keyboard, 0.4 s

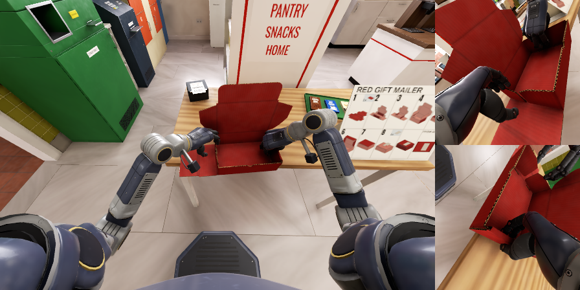R 232 510 366, 23 93 28, -97 22 9, 4, tips 15 35 124, 28 52 123, 5 56 123, -10 44 55, -22 42 51. L -27 470 351, 24 94 25, -66 35 -67, 51, tips 15 -14 125, 21 -80 126, 4 -81 125, -12 -81 122, -27 -82 109. Base. Head 0 52. Camera 1345, 0 79 61, 100 0 0

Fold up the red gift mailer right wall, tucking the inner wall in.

R> s1 q2 j4 x4 thumb 1 0 0 index -1 -2 -2 L> d1 f8 s4
